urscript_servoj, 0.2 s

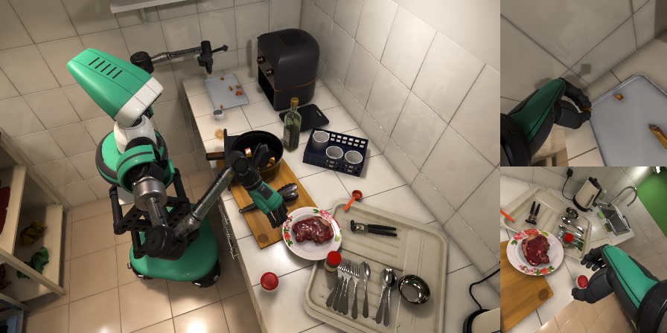R joints 123 93 -80 109 63 -109 58, 391 -532 263, -1 0 -100, 55 -84 0, 54, tips 15 12 124, 21 81 126, 4 81 126, -12 82 122, -27 84 109. L joints 97 77 -85 90 53 -100 95, 488 556 93, -1 0 -100, -5 -100 0, 3, tips 15 -36 124, 24 -54 126, 6 -55 125, -10 -42 56, -22 -42 51. Torso joints 242. Base. Camera 171 -998 1123, 20 60 -77, 93 -36 -4
servoj([2.1400, 1.6182, -1.3960, 1.8941, 1.1074, -1.9033, 1.0182]) # right
rq_move(111) # right
set_thumb([0.015, 0.012, 0.124]) # right
set_index([0.021, 0.081, 0.126]) # right
set_middle([0.004, 0.081, 0.126]) # right
set_ring([-0.012, 0.082, 0.122]) # right
set_little([-0.027, 0.084, 0.109]) # right
servoj([1.6963, 1.3353, -1.4894, 1.5662, 0.9275, -1.7465, 1.6637]) # left
rq_move(247) # left
set_thumb([0.015, -0.036, 0.124]) # left
set_index([0.024, -0.054, 0.126]) # left
set_middle([0.006, -0.055, 0.125]) # left
set_ring([-0.010, -0.042, 0.056]) # left
set_little([-0.022, -0.042, 0.051]) # left
set_torso([0.242])
set_base([0.000, 0.000, 0.0000])

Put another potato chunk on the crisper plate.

servoj([1.7406, 1.3179, -1.4475, 1.5665, 0.9277, -1.8206, 1.6198]) # left
rq_move(255) # left
set_thumb([0.016, -0.046, 0.120]) # left
set_index([0.022, -0.048, 0.123]) # left
set_middle([0.006, -0.049, 0.122]) # left
set_ring([-0.010, -0.042, 0.057]) # left
set_little([-0.021, -0.041, 0.052]) # left
